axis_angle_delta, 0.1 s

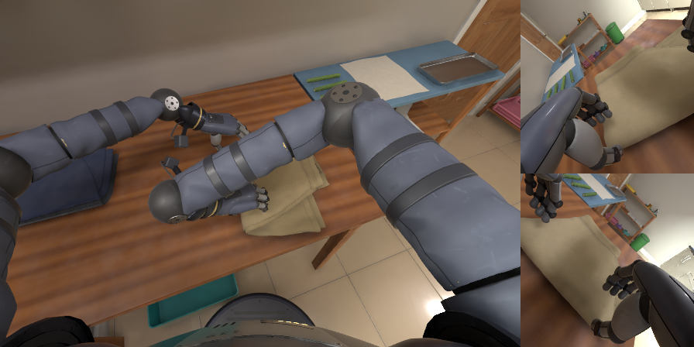R 385 35 62, 9 -14 -99, 49 -86 16, 46, tips 15 16 124, 21 78 125, 4 78 125, -12 78 122, -28 80 109. L 569 72 62, 4 -17 -98, -21 96 -18, 44, tips 15 -18 124, 21 -76 125, 4 -76 125, -13 -77 122, -28 -79 109. Base. Camera 122 -1 577, 57 -1 -82, -1 -100 0

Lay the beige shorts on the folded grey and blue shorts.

right position: 0.0 0.0 -0.2; rotation: 0.25 0.30 0.92 0.1; thumb: 0.0 0.0 0.0; index: 0.0 0.1 0.0; middle: 0.0 0.0 0.0; ring: 0.0 0.1 0.0; little: 0.0 0.0 0.0
left position: -0.1 -0.1 -0.2; gripper: 4.3; thumb: 0.0 0.0 0.0; index: 0.0 0.0 0.0; middle: 0.0 0.0 0.0; ring: 0.0 0.0 0.0; little: 0.0 0.0 0.0
